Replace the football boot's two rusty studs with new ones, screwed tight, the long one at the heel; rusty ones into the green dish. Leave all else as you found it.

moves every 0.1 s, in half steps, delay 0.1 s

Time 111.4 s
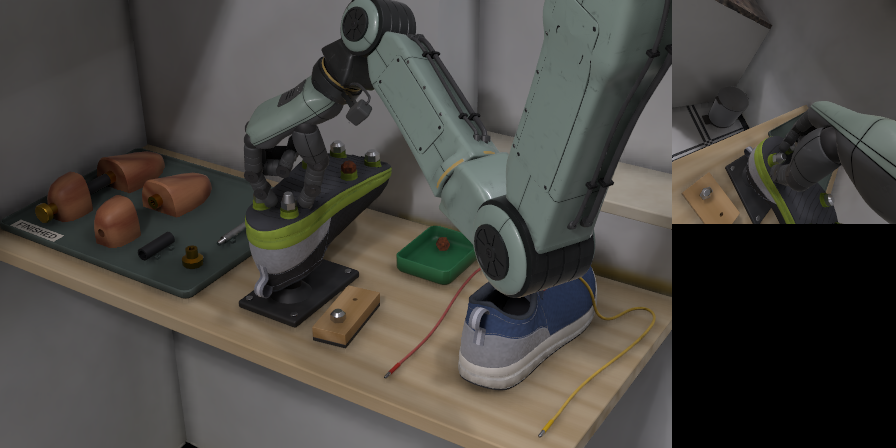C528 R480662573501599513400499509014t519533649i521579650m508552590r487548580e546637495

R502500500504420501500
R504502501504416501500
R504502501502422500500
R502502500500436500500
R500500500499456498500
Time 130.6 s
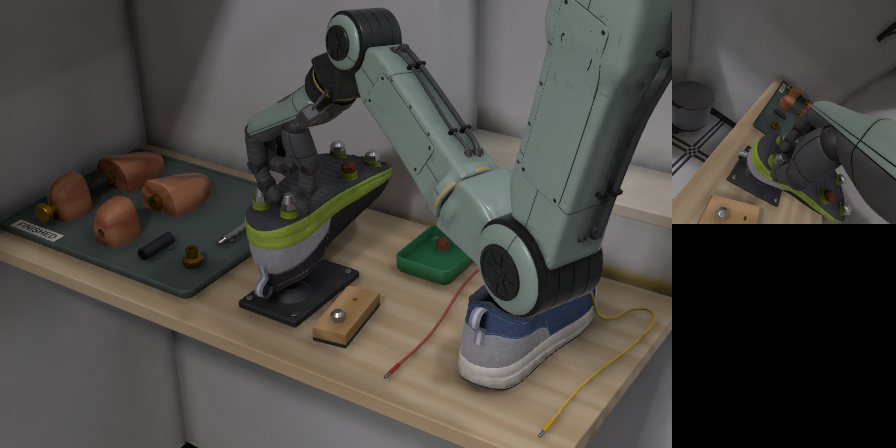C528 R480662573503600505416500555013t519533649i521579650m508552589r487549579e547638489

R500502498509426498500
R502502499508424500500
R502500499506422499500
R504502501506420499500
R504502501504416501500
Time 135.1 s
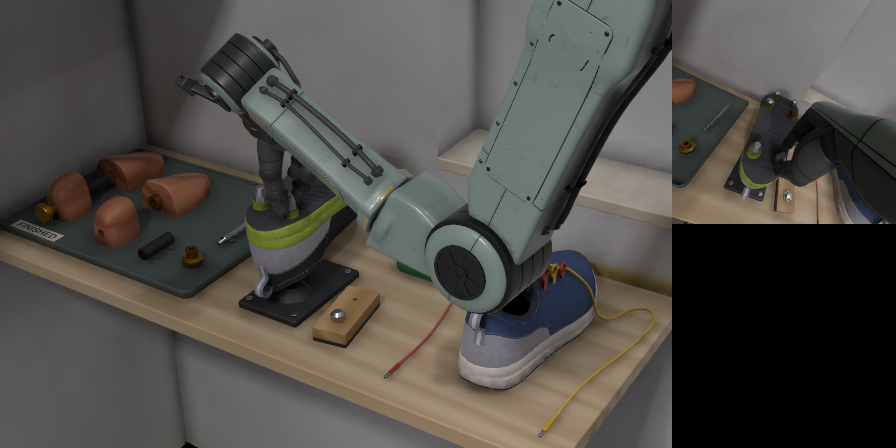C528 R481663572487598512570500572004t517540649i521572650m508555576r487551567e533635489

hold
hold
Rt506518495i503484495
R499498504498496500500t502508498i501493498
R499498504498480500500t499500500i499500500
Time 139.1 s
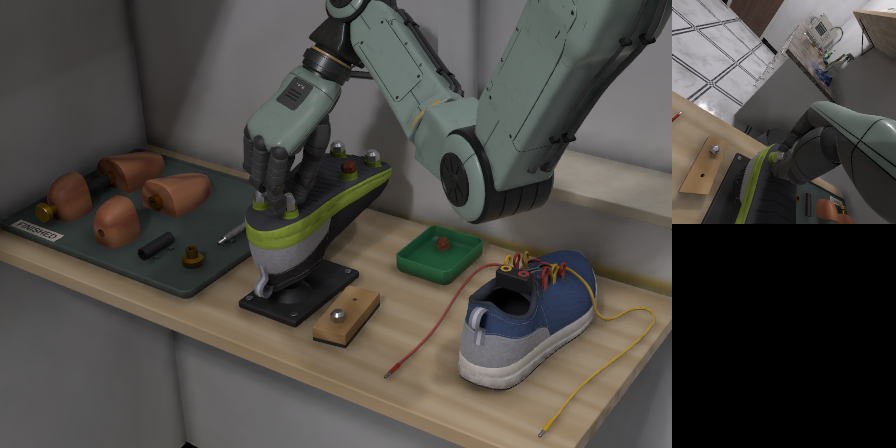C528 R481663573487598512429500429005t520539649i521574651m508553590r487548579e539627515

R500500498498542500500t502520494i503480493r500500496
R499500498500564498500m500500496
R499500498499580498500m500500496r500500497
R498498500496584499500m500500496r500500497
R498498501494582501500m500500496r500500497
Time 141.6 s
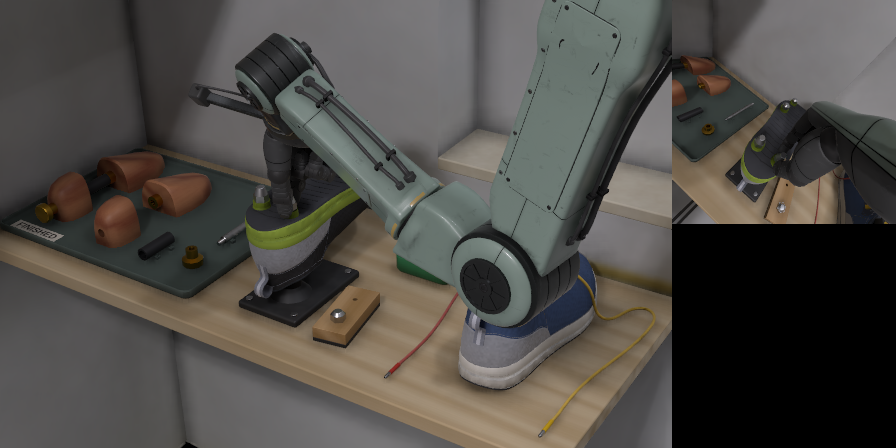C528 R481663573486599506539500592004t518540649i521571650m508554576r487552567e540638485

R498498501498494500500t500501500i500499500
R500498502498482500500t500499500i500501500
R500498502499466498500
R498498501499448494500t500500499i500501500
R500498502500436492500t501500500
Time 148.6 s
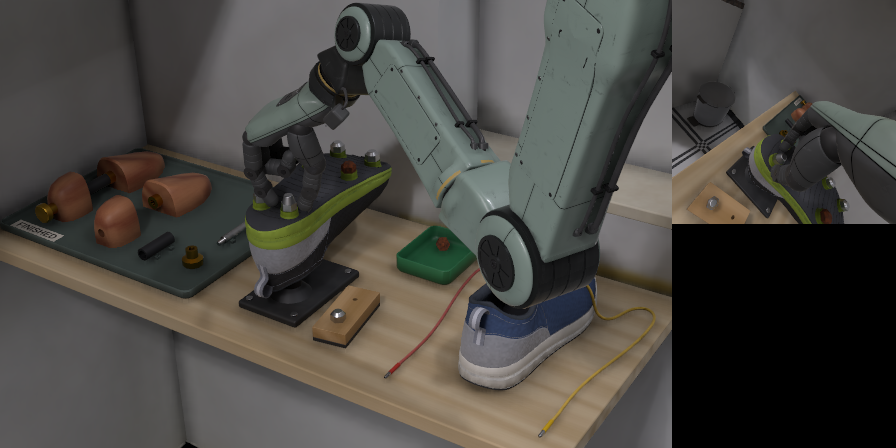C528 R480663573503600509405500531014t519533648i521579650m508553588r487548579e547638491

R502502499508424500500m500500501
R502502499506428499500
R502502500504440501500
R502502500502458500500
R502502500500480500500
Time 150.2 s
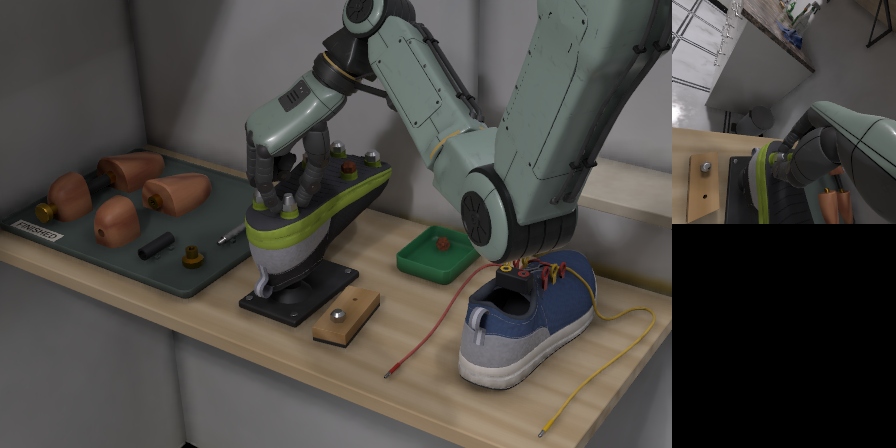C528 R481663573493599515406499465006t519538649i521573651m508553589r487548579e544633504

R500502500499522498500t504533487i506468485m500500496r500500496
R500500500496540499500t506544478i509458476
R498500500494558501500m500500496r500500496
R498498501494572501500t508543478i508458476m500500496r500500497
R500498502494576501500m500500496r500500497
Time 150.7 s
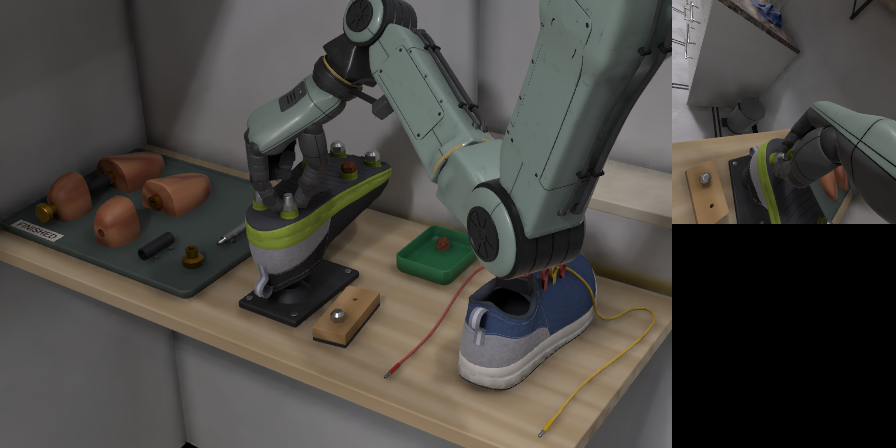C528 R481663573499599513400500494002t517541648i522570649m508553585r487548575e545635499

R499498504491574502500m500500496r500501497
R499498504491566502500
R500498502493556502500t511543478m500500497r500501497
R501498502495550505500m500500497r500501497
R501498502495548505500
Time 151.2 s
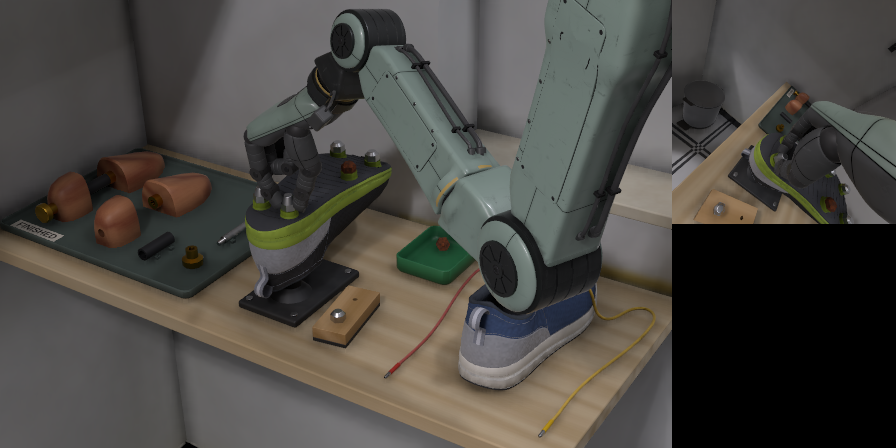C528 R481663573503600504417500555002t516541648i522570650m508553580r487549571e547638489

R501498502495548505500m500501497r500501498
R501498502495548505500
R501498502496548507500
R502498500496548507500
R502498500496550507500t514543478i508459477r500501500
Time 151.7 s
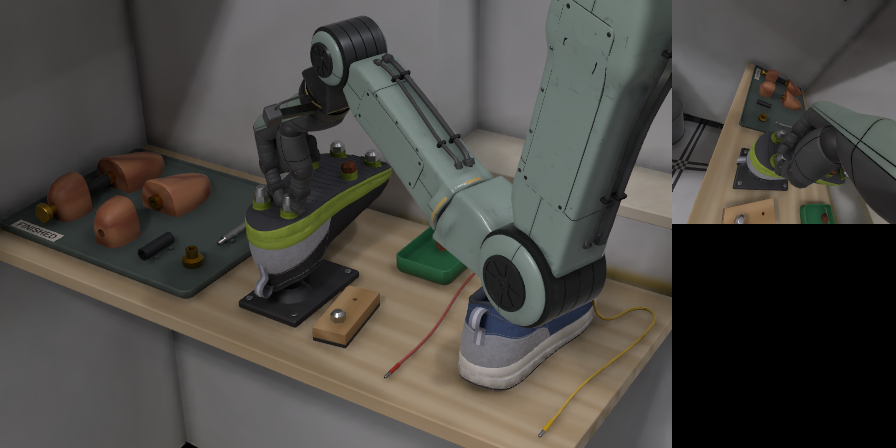C528 R481663573498600499450500587002t515541647i523570650m508554576r487551568e547639485

R504498501496550507500
R504498501499542506500
R504498501499532504500
R502498500500518502500t517543478
hold
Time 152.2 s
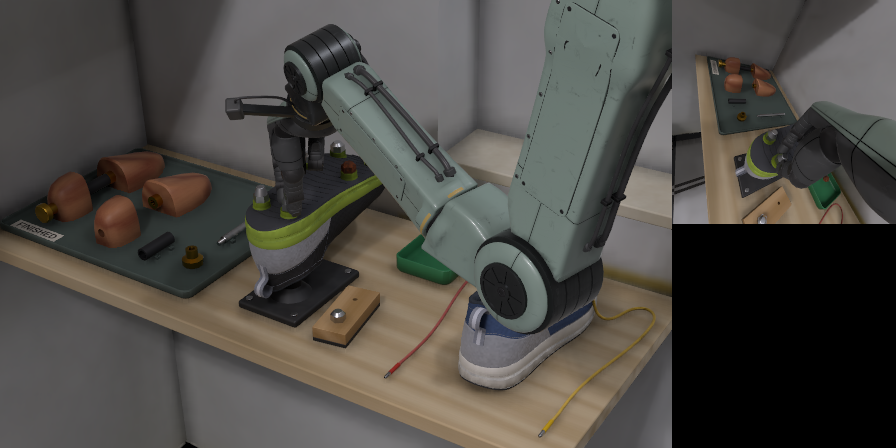C528 R480663573491600499488500599001t513542647i522570650m508554575r487552568e546639483

Rt519543478
hold
hold
R504498501500508502500t520543477
R504498501500516502500
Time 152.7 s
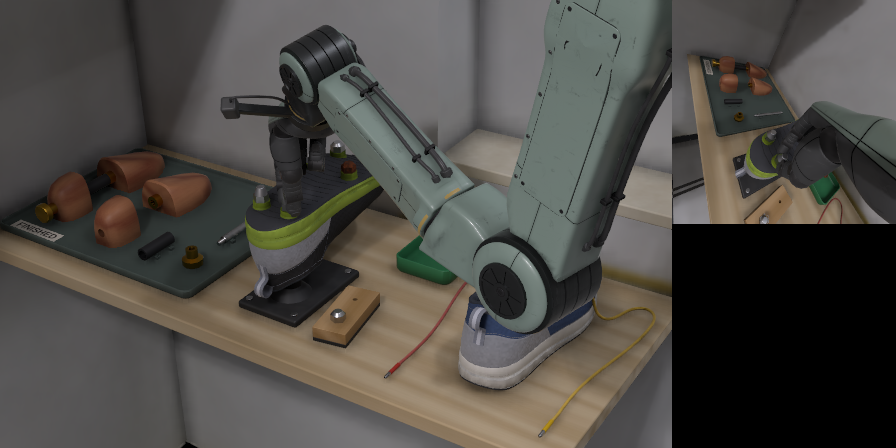C528 R480663573491600499491500600002t513542647i522570650m508554575r487552568e546639483

R502498500500520502500
R502498500499520504500
R502498500500514502500t521544477
hold
hold
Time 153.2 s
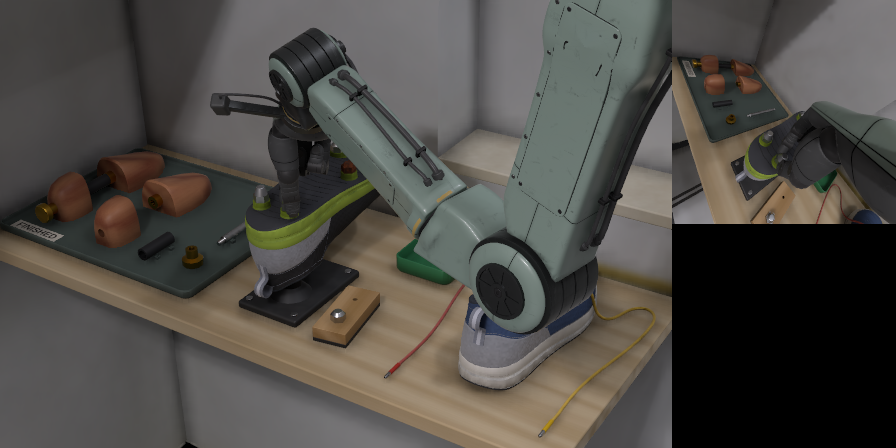C528 R481663573488599501506500600001t513542647i523570650m508554575r487552568e545639483

R502498500500512502500
R502498499500520502500t523544477i508460478
R502498499500522502500
R504498499500520502500
R504498499500514502500
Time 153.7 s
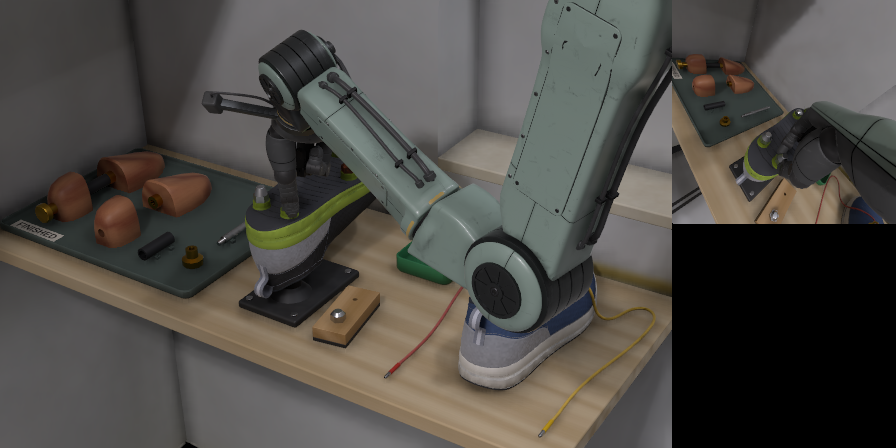C528 R480663573487599502516500599001t511542647i523570650m508554575r487552568e543639484

hold
hold
R504498499498502500500t519534486i505469485
Rt508512497i501489496
R504498499498500500500t500499500i500501500
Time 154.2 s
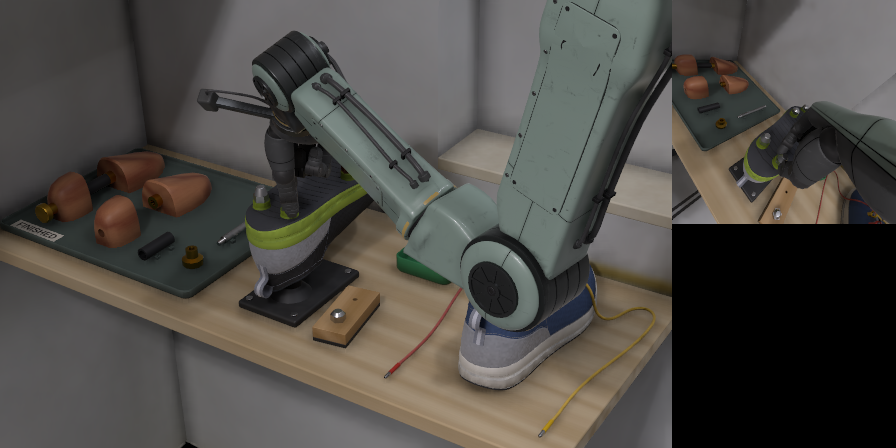C528 R480663573487599503521500598001t510542647i523569650m508554575r487552568e543638484

hold
R504496499500502500500t501499500
R502492499i500500499
R500484498498502500500t501498500i499502500
R500476498t504493501i499506500m500499504r500499503
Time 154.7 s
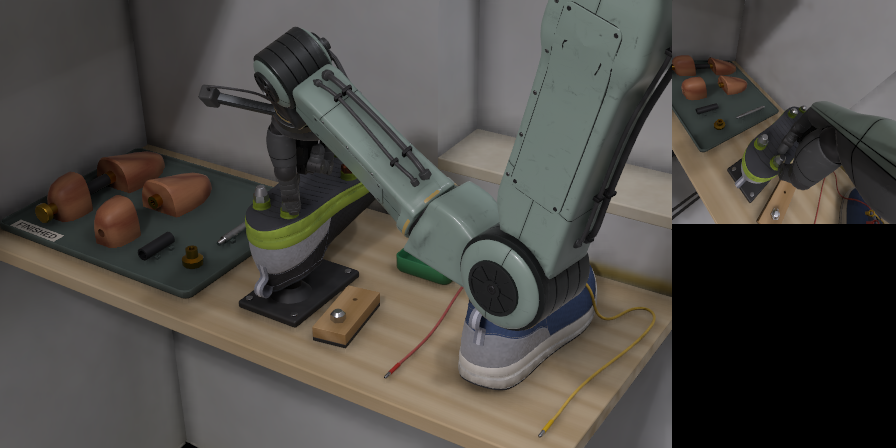C528 R481662573487599503522500597005t509540647i523572650m508554575r487552568e543638484

R500468500500504500500t506494501i498507500m500498508r500497507
R505460505500512500500t507496501i499504500m500498509r500497508
R523452522500532502500t506499501i499501500m500500507r500498507
R546452540500552502500m500500506r500500505
R563466554501572502500i499500500m500500503
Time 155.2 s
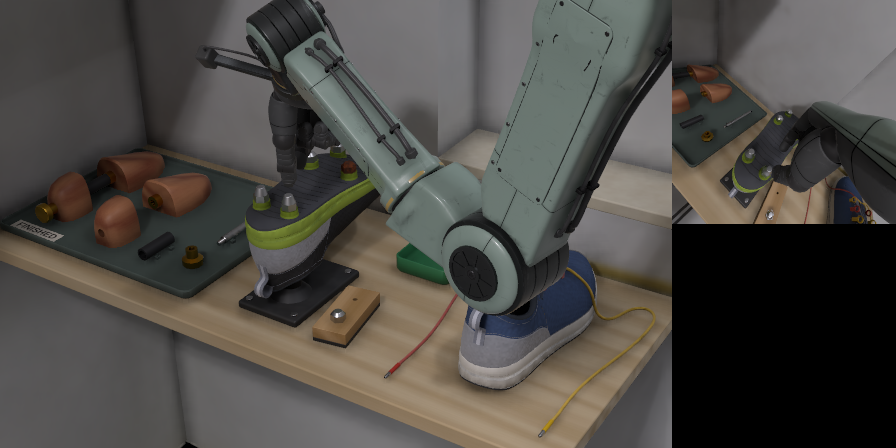C528 R485651576486599505539501592013t518533648i521579650m508552586r487548577e538637488

R573484565502586500500m500500503r500500502
R569506562502580500500t501500500
R559522554502564500500
R538528532500542498500
R517524514500522498500
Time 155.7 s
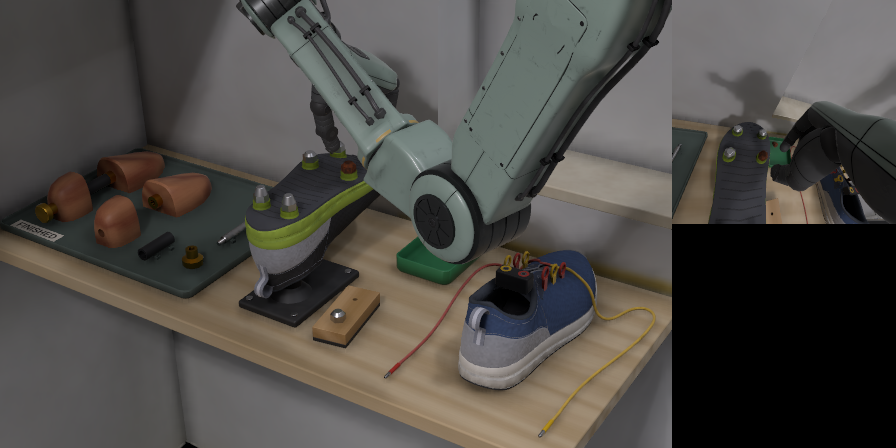C528 R502651592491599514588501548013t519533649i520579650m508552589r487548580e531630502

R505516503
hold
hold
hold
R500500500500502500500
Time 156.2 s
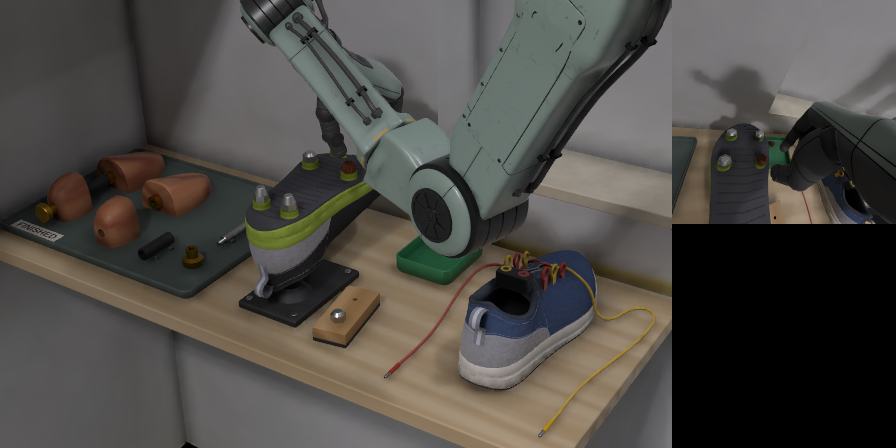C528 R503654593492599515590501543013t519533649i520579650m508552589r487548580e531630504

R500500500
hold
hold
R496504507
R492512517500502500500
R489524526500504500500
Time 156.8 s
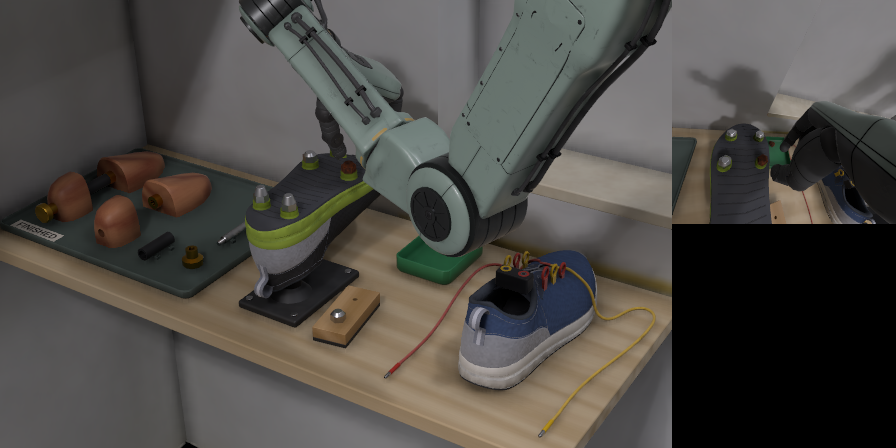C528 R503654593492599515591501542013t519533649i520579650m508552589r487548580e530629505

R487534528500506500500
R491534518
R497526505
R500518498
R500510498
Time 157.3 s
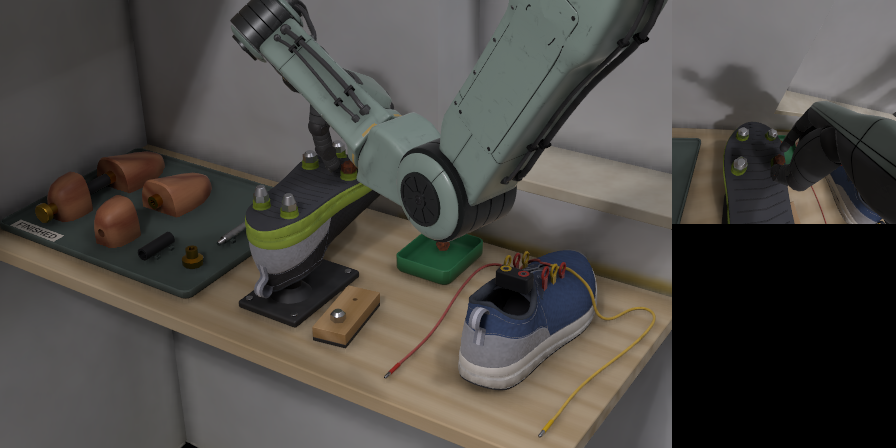C528 R500662599493599515592500539013t519533649i520579650m508552589r487548580e528627508

hold
R500502500
hold
hold
Rt500501500i500499500
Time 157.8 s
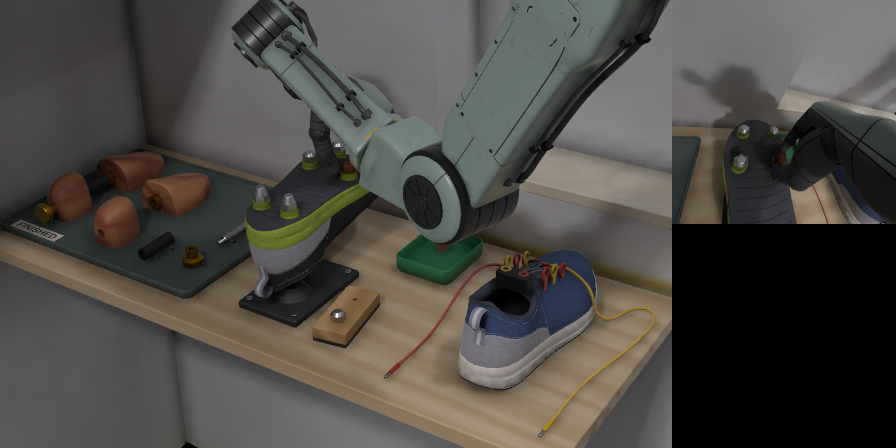C528 R501663598493599515592501539013t519533649i520579650m508552589r487548580e529628507

R500500500500498500500t500505500i501496500
hold
R500500500500498500500t500504500i500495500
Rt500504500i500496500
R500498500500498500500t500504500i500496500
Rt500501500i500499500
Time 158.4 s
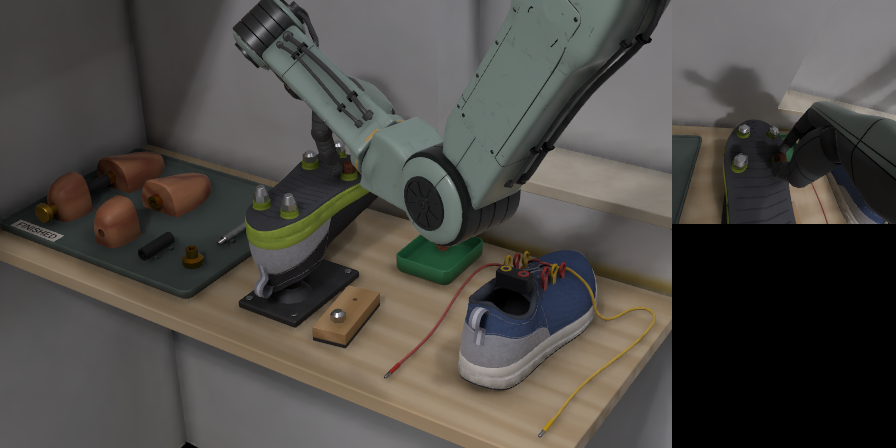C528 R501663598493599515592501540006t520538649i521574650m508552589r487548580e529628507

R500500500500496500500t502516494i503483494m500500498r500500498
R500500500500488500500t504533486i507467485m500500496r500500496
R500500500500480500500t506543478i509457476
R502498500500468500500t505542479m500500496r500500496
R501498502500456500500t505542478m500500496r500500497
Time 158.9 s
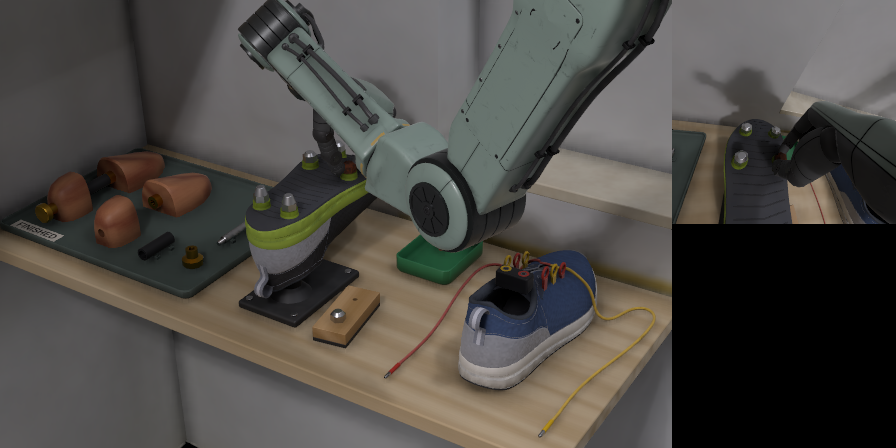C528 R501663598492599514588500548002t521541648i521572650m508552586r487548576e531629505

R501498502500452500500m500500496r500500497
R501498504500452500500t502542478i509457476m500500496r500501497
R499498504499452498500
R499498504499448498500t502542479m500500496r500501497
R499498504497440497500
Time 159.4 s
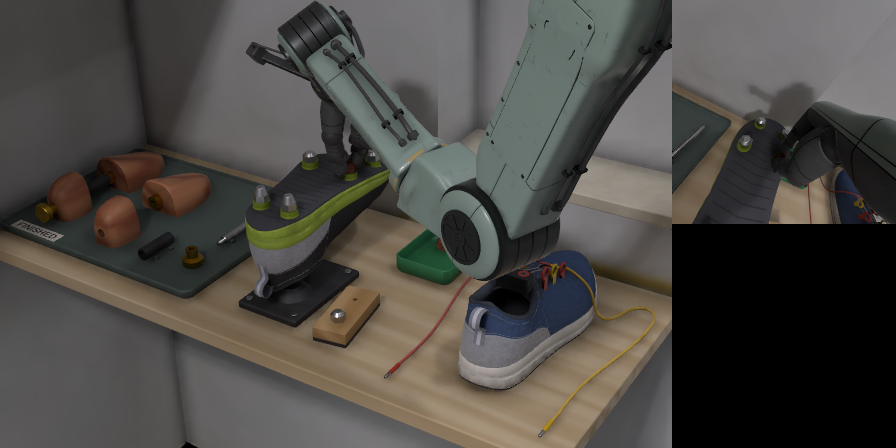C528 R501663598488599508559500581002t522542648i521572650m508553580r487549571e539634498

R501498504497434495500m500501497r500501497
R501498504498432491500
R499500504500432492500
R499500504500432492500m500501499r500502499
R500498502500432490500
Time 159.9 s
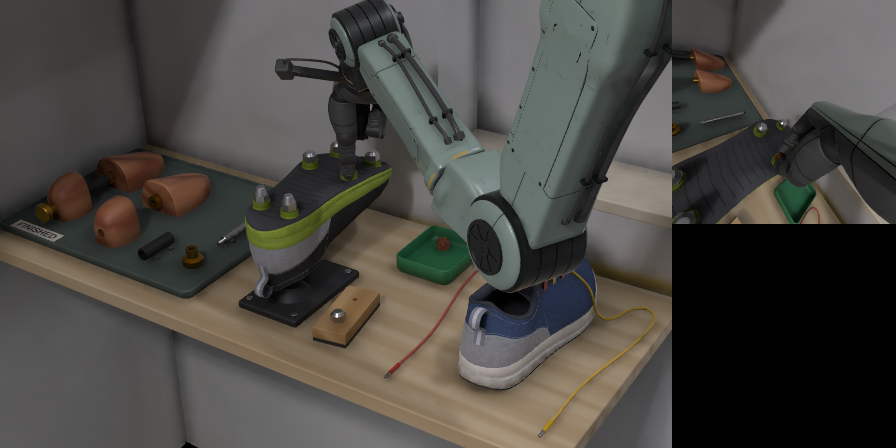C528 R500663598493600500502500600002t518542648i522571650m508554577r487550568e545636496

R500500502503430488500
R498500501505430489500
R498500501506430491500
R500500502506432493500
R500500502506430493500
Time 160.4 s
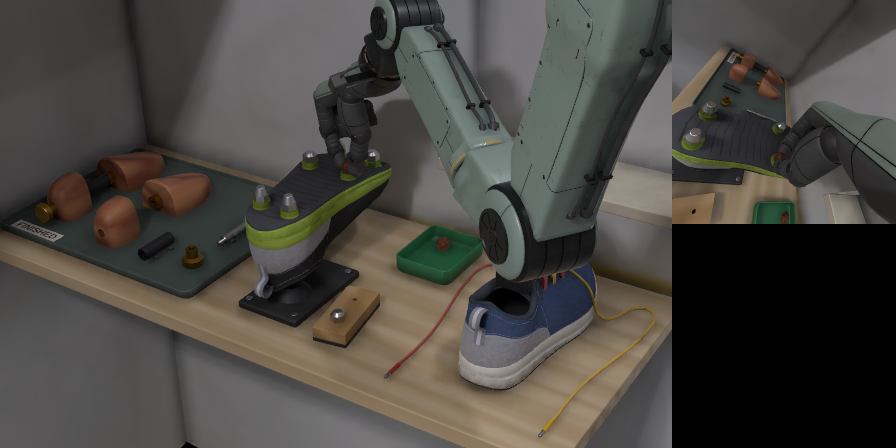C528 R500663598503600502440500580002t518541648i522571650m508554576r487552567e548635500

R500500502508430494500
R500500500507428496500t507543478
R500500500507426496500
R500500502507424498500
R501500502506420499500
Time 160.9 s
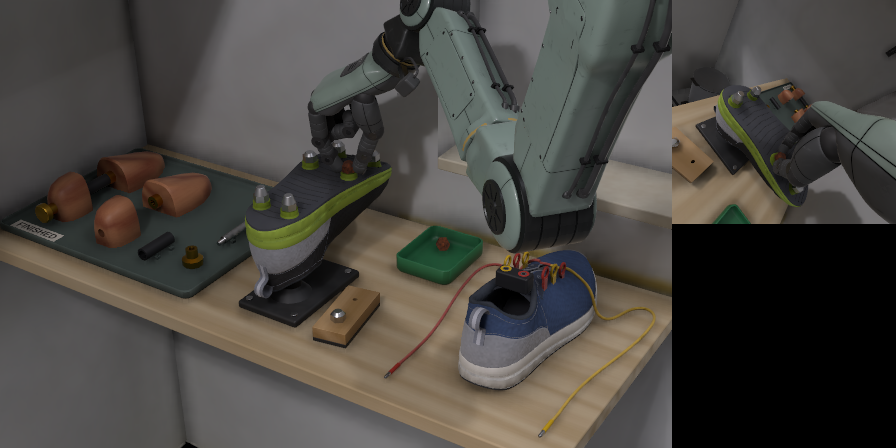C528 R500663598503599513403500525002t519541648i522571650m508554576r487552567e549632509

R501500502504426501500
R500500502502440500500
R500500502500460500500
R498500501498482500500
R498500501
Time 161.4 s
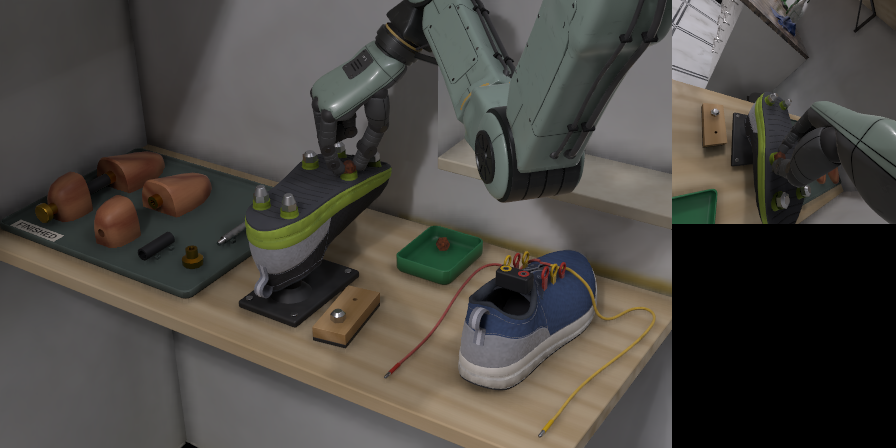C528 R501663598493598517406499466002t520542648i522571650m508554576r487552567e549624522

hold
hold
Rt503525491i504475490
R498500501500504498500t500502499i500497499
R498500501500520498500t500499500i500501500
R498500501498538500500
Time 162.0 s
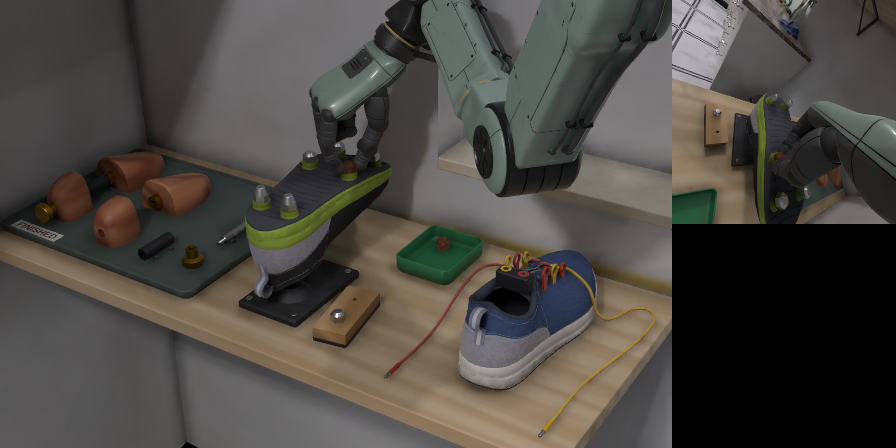C528 R500663598494598516405500467005t520540648i521572650m508554576r487552567e548624522

R498500501496558499500i500501500
R496500499494572499500t500500499
R497498497494578501500t500497499i500504499
R498498500493576502500t500494500i499506500m500498504r500498505
R498500500493574502500i499507500m500499504r500496508
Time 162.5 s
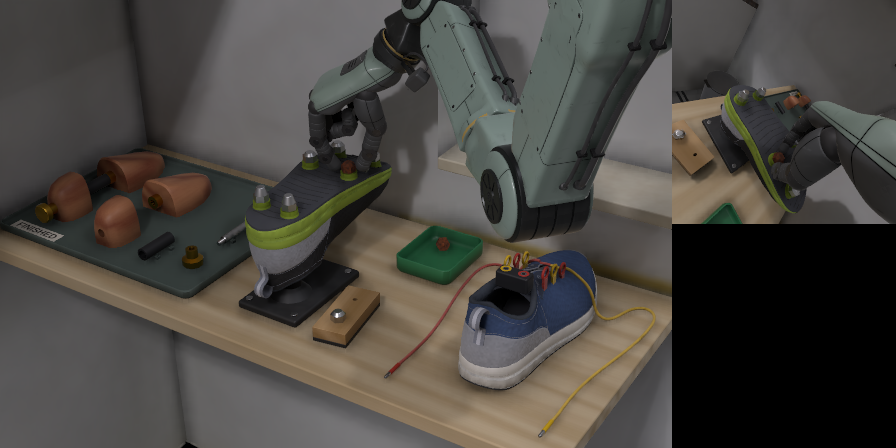C528 R500663599503599512404500528010t519536648i522576649m508554576r487552567e549631510

R500502500491572504500t500497501i499502501m499499510r500497509
R501500502492570506500t500500501m499499509r500499507
R501500502492570506500t500501500i500498500m500500507
R502500500494570509500r500500503
R502502500496568509500m500501502
